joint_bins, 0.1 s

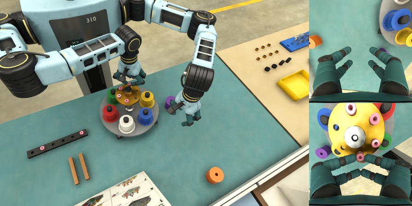R joints 101 -4 -91 101 -80 86 54, 292 112 171, 0 0 -100, -64 -77 0, 13, tips 19 -15 109, 19 15 109, -19 7 108, -19 -7 108. L joints 89 46 -81 89 -91 98 -127, 522 228 179, 0 -1 -100, -98 -18 1, 40, tips 19 28 131, 19 -29 131, -19 -28 131, -19 28 131. Torso joints 729. Base. Camera 751 -51 783, -45 29 -84, 44 89 7

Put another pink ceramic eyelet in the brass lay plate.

127 128 127 128 127 127 128 25 128 128 128 128 128 128 128 128 128 128 128 128 128 128 128 128 128 128 128 91 128 128 128 128 128 128 128 128 128 128 128 128 128 128 128 128
